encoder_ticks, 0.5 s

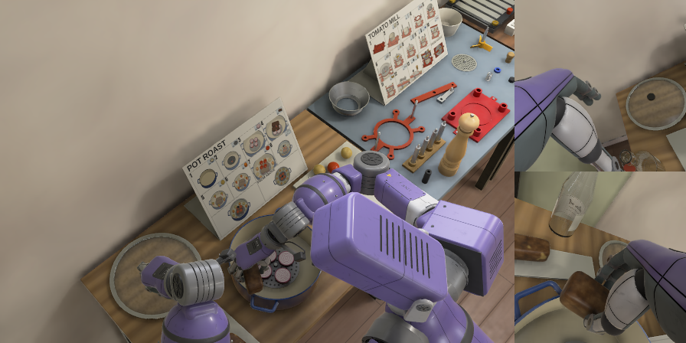R joints 102 29 -73 114 58 -70 29, 477 46 873, 1 1 -100, 61 80 1, 40, tips 15 19 124, 24 74 125, 7 74 125, -10 43 56. L joints 125 53 -40 103 74 -115 38, 499 275 1167, 0 0 -100, -100 0 0, 96, tips 15 12 123, 23 -106 124, 6 -106 125, -10 -40 67. Torso joints 339. Base. Camera 86 533 2196, 35 -47 -81, -81 -59 -1
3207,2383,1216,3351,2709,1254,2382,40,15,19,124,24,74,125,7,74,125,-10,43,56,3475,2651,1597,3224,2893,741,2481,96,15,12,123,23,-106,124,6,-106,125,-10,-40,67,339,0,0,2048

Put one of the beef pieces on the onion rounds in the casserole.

3135,2540,1214,3539,2552,1164,2653,25,16,30,122,24,67,124,6,69,124,-10,43,56,3478,2650,1597,3223,2893,739,2481,96,15,12,123,23,-106,124,5,-106,125,-10,-40,66,338,0,0,2048
